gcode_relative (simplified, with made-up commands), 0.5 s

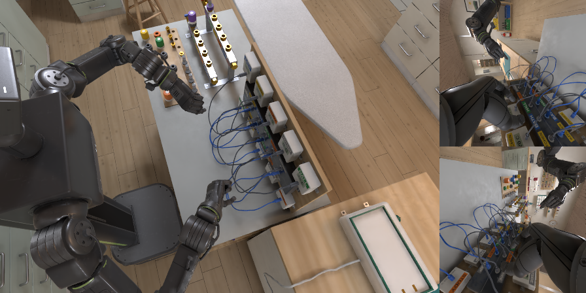R 471 -185 291, 74 0 -67, -1 100 0, 18, tips 13 18 104, 13 61 105, 5 37 62, -8 34 55, -18 33 50. L 470 105 346, 75 1 -66, -1 100 1, 18, tips 13 -18 104, 13 -61 105, 5 -36 63, -8 -34 55, -18 -33 50. Base. Camera 381 -347 1046, 13 38 -92, 95 -31 0

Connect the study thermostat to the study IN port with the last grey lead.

M2
